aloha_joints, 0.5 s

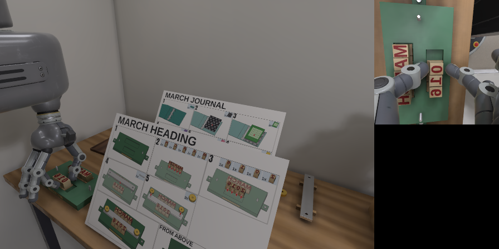R joints -94 76 -36 126 -80 -47 -3, 228 203 847, -14 -25 -96, -99 3 14, 27, tips 0 -25 175, 30 95 176, 0 25 178, -30 95 176. Torso joints 979. Base. Camera -3 -373 1265, 78 47 -42, 52 -85 2
[-1.642, 1.328, -0.634, 2.195, -1.393, -0.813, -0.053, 0.18, 0.000, -0.025, 0.175, 0.030, 0.095, 0.176, 0.000, 0.025, 0.178, -0.030, 0.095, 0.176, 0.979, 0.000, 0.000, 0.000]

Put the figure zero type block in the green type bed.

[-1.655, 1.290, -0.670, 2.221, -1.424, -0.840, -0.011, 0.14, 0.000, -0.023, 0.175, 0.030, 0.120, 0.160, 0.000, 0.019, 0.176, -0.030, 0.120, 0.160, 0.981, 0.000, 0.000, 0.000]
